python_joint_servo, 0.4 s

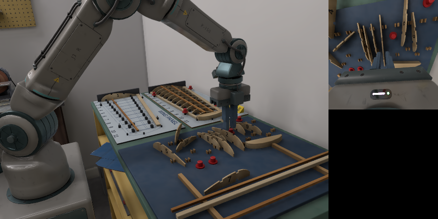R joints 25 36 26 91 -18 57 -81, 609 -64 66, 0 0 -100, 100 -3 0, 13. Torso joints 511. Base. Camera 161 -662 387, 34 88 -34, 92 -39 -7
arm.servo_j([0.430, 0.632, 0.457, 1.583, -0.317, 0.998, -1.413])
arm.gripper.move(0.013)
torso.move(0.511)
base.move(0.000, 0.000, 0.000)

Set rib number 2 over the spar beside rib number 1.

arm.servo_j([0.429, 0.636, 0.456, 1.583, -0.318, 0.995, -1.413])
